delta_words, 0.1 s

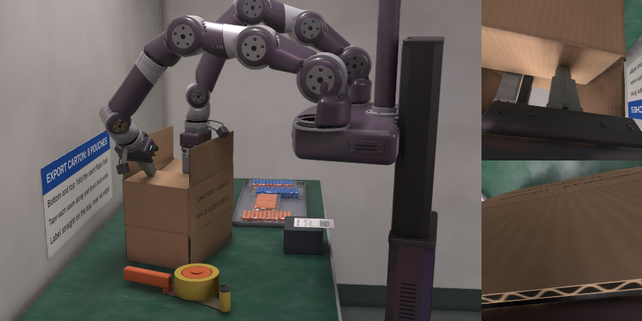R -124 433 1656, -2 100 1, -37 0 -93, 94. L -243 406 1590, 27 75 61, -92 1 40, 0. Base. Camera 658, 0 23 97, 100 0 0

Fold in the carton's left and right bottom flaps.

R left 2 down 1 near 1 tipaway 0 open 1 L right 2 down 23 away 2 tipaway 0 B500500500
